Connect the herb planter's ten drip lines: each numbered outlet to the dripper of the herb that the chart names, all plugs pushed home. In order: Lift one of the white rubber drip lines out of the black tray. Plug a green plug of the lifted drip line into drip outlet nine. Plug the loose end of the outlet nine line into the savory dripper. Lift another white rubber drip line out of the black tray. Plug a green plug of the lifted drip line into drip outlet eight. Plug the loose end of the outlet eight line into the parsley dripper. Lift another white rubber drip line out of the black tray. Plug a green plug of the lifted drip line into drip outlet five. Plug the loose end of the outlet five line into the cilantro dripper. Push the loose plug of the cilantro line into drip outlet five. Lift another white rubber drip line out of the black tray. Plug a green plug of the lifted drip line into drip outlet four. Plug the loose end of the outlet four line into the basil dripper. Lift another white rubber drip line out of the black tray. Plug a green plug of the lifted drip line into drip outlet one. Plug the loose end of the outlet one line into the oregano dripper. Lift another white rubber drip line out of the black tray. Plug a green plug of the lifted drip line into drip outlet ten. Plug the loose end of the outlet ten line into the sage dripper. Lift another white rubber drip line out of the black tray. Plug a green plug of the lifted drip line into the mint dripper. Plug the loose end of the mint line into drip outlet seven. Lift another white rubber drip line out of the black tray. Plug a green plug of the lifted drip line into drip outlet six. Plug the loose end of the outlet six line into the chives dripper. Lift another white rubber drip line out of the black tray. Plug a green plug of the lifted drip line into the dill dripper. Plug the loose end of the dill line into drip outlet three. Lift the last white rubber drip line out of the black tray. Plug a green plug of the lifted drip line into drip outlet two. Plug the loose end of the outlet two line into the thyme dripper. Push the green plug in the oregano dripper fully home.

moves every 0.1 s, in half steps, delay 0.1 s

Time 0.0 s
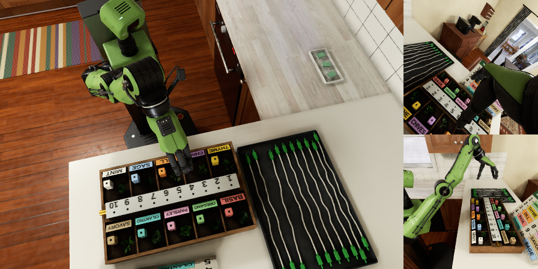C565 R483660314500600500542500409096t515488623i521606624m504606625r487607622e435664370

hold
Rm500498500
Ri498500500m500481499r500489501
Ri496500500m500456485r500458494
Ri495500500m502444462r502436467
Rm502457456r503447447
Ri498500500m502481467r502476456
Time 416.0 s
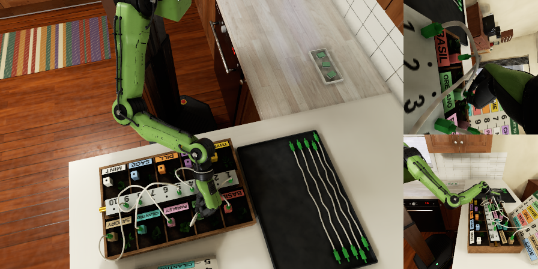C565 R495723284454577456568500427000t513538623i516560626m507545563r490543556e438687362

Rt500497500i499502499
Rt500496500i499502499
Rt501491500i500506499m500500502r500499502
R500500500t501491501i500507499m500498506r500499505
Rt502493501i500504499m500499504r500499505
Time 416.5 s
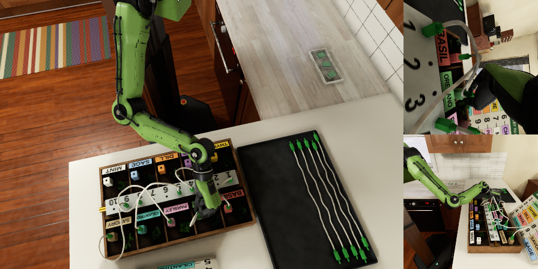C565 R495723284453577456568500427009t513531623i515566626m507545564r490542557e438687362

Rt501496501i500501500m500499507r500499505
Rt501498501m500500506r500499505
Rr500499505
Ri500499500
R504492504m500500502
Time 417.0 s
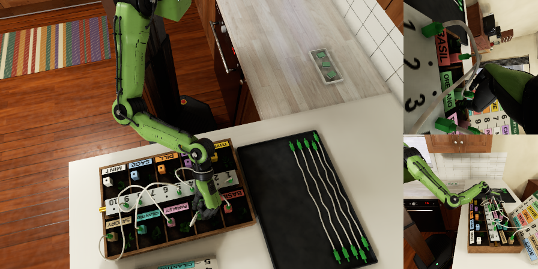C565 R495723284453577456568500427016t515526624i515569625m507543573r490541565e438687362

R512478512
R518460516
R518444518498500502500
R516430514496502502500
R512424512496504502500
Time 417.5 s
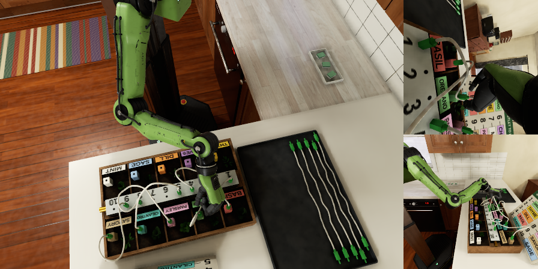C565 R499714287453576456568500427015t515526624i515569625m507543574r490540566e440685360

R508430510498504504500
R504442510498502504500
R502462508498502502500
R500482504
hold
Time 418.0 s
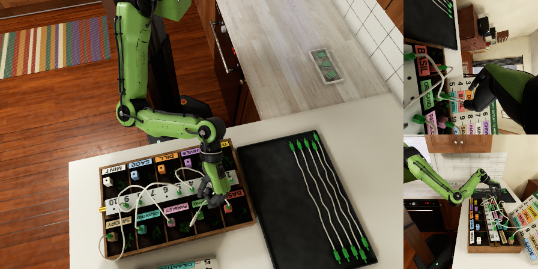C565 R500699290450574455566499425015t515526624i515569625m507543574r490540566e443683357

hold
hold
B500500504
B500500516
R500500500 B500500533
R504500502 B500500550
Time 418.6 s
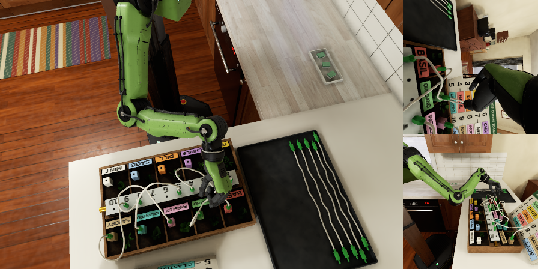C565 R505699291452574454568499427015t515526624i515569625m507543574r490540566e448683357

B500500562
B500500568
R502498502 B500500568
B500500562
B500500552
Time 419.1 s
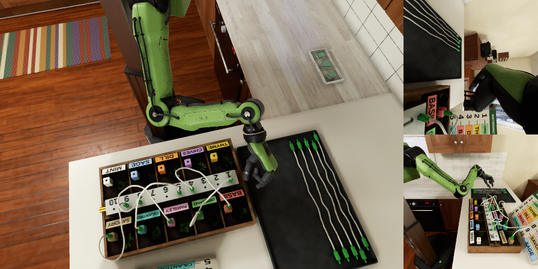C565 R545699307463574444583499445015t515526624i515569625m507543574r490540566e475683358

B500500538
R498502498 B500500520
hold
R496500498
hold
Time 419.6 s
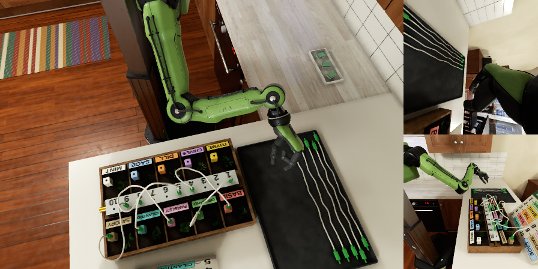C565 R559699316469574441588499453015t515526624i515569625m507543574r490540566e483683360

hold
hold
R516522516502490500500t500505500i500495500
R531544531504480500500
R541560545506474502500t500505500i500495500
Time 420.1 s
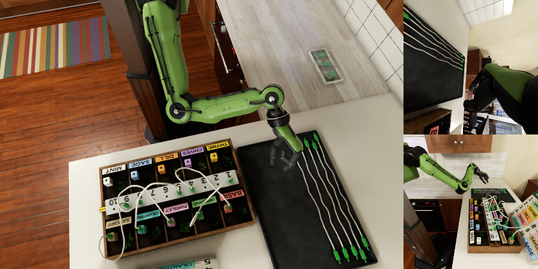C565 R561702318471575440590500457012t515528624i515566625m507543574r490540566e483685362

R549566551506470502500t500503499i500497499
R551570555506468500500t501512497i501488497m500500498r500500498
R549572555504470498500t500504499i500496499m499500500r500499500
R545574555504470496500t501510497i502490497m500500498r500500498
R545574557504470496500t500494502i499505502m500500501r500500501
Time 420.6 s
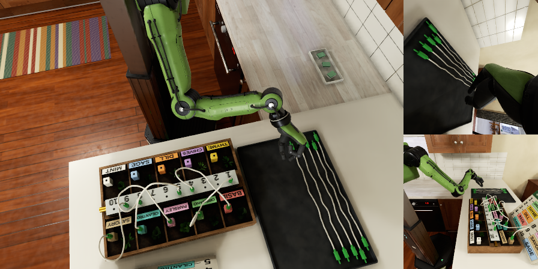C565 R574720330488578438598502482000t515537623i516557624m506543574r490540565e485695374

R547570561504472494500
R549564563502472494500
R545562561502474494500
R537558553502480496500i500501500
R523552535502486496500
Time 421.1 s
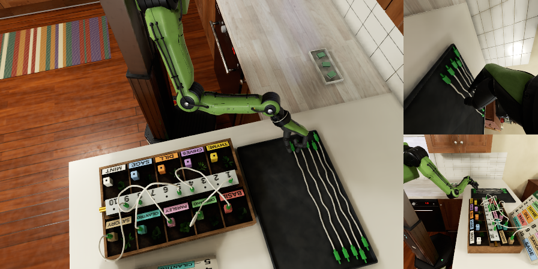C565 R587737345506579439600498507005t515532625i515561626m507543574r490540566e489702386

R512544522502492498500
R504528510
R502508504500498500500
R500500502
hold
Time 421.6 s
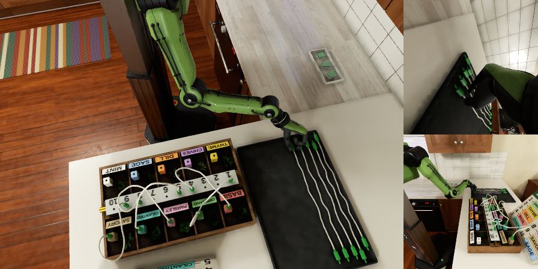C565 R590745349510579440599497512006t515532625i516561625m507543574r490540566e490703389

hold
hold
hold
R502512496498496498500
R502524492494494498500
R502530492
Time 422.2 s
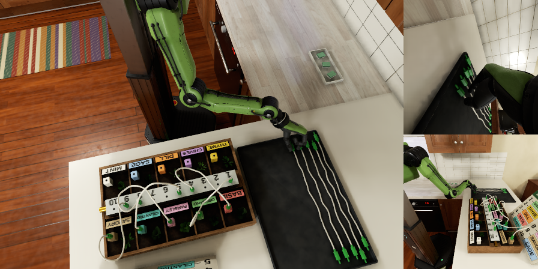C565 R590747348512578439599496515006t515532625i516561625m507543574r490540566e490703389

R502524498498498500500
R500514500
R498506502500500500500
Rt502500500
hold
